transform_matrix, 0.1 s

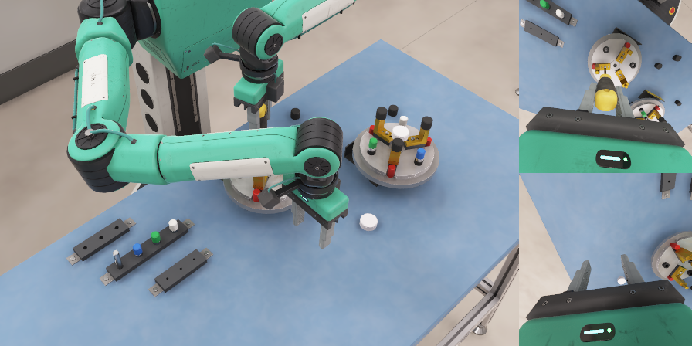R 695 -241 223, 0 0 -100, -100 0 0, 56. L 456 -154 264, -1 2 -100, -33 94 2, 32. Base. Camera 1135 -741 1116, -50 43 -75, 66 75 0
right matrix: -0.001 -1.000 0.004 0.695 -1.000 0.001 0.002 -0.241 -0.002 -0.004 -1.000 0.223; gripper: 0.056
left matrix: -0.943 -0.333 -0.010 0.456 -0.333 0.943 0.017 -0.154 0.004 0.020 -1.000 0.264; gripper: 0.032
base: 0.000 0.000 0.000

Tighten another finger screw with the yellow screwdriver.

right matrix: -0.001 -1.000 0.003 0.696 -1.000 0.001 0.002 -0.241 -0.002 -0.003 -1.000 0.223
left matrix: -0.985 0.175 -0.011 0.456 0.175 0.985 0.004 -0.153 0.011 0.002 -1.000 0.259; gripper: 0.000
